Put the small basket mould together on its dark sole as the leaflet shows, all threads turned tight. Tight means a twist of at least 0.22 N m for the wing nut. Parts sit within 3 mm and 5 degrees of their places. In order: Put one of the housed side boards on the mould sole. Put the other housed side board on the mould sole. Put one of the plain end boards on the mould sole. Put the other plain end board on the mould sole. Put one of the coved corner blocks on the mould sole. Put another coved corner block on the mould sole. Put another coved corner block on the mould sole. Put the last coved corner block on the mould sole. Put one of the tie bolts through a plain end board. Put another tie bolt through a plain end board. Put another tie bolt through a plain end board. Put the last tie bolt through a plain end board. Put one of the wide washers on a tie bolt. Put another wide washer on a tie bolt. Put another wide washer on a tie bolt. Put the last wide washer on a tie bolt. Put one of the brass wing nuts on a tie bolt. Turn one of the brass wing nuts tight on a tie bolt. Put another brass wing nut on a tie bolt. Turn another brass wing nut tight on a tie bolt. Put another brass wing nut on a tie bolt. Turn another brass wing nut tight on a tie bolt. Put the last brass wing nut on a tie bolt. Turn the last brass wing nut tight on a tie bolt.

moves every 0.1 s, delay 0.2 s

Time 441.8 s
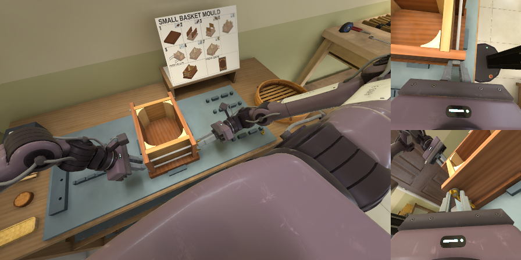C556 R503630320412525460482561577020e605549313 L454632298546587521541500409016e382563222 E465556

R500499499498501499500
R500500498492502496500
R500500498490502494509
R500500499493502495500
hold
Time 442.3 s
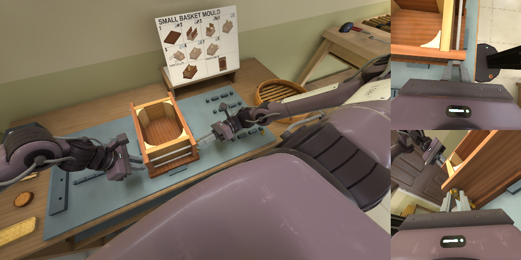C556 R503630320412525459485566573017e605549313 L454632298546587521541500409016e382563222 E465556

hold
hold
hold
R500499499496501498500
R500499498487504494500
